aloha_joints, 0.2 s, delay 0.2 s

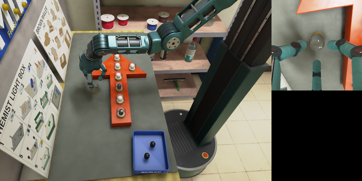R joints 6 37 58 -30 -68 -130, 619 -106 79, 0 0 -100, -63 78 0, 46, tips 0 -32 153, 27 16 152, -27 15 153. Torso joints 816. Base. Camera 678 545 751, -26 -60 -76, -94 33 6
[0.102, 0.649, 1.019, -0.518, -1.189, -2.273, 0.31, 0.000, -0.032, 0.153, 0.027, 0.016, 0.152, -0.027, 0.015, 0.153, 0.816, 0.000, 0.000, 0.000]

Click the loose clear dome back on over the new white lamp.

[0.104, 0.669, 0.829, -0.561, -1.041, -2.175, 0.24, 0.000, -0.026, 0.153, 0.023, 0.014, 0.152, -0.022, 0.012, 0.153, 0.816, 0.000, 0.000, 0.000]
